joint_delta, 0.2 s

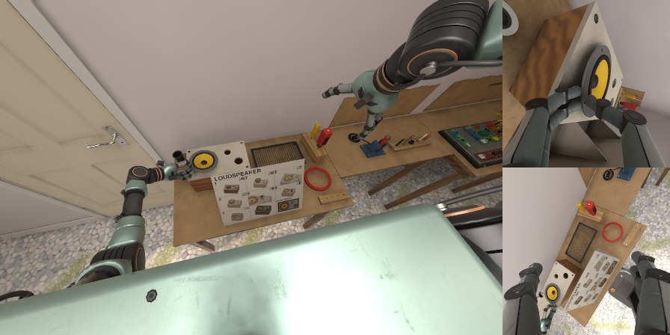R joints 7 129 140 -84 55 26, 416 -344 1353, 41 -13 -90, -81 -50 -30, 126, tips 0 -75 146, 12 74 147, -12 74 147. L joints 17 12 63 64 -64 99, 591 183 959, 41 -68 -61, 32 -52 79, 5, tips 0 7 140, 12 -15 146, -12 -15 146. Torso joints 924. Base. Camera 119 -16 1670, 50 -11 -86, -21 -98 0

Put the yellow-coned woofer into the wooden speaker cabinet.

R499501499500499500500 L492508512507496503501t500500500i500499500m500499500 B500500500
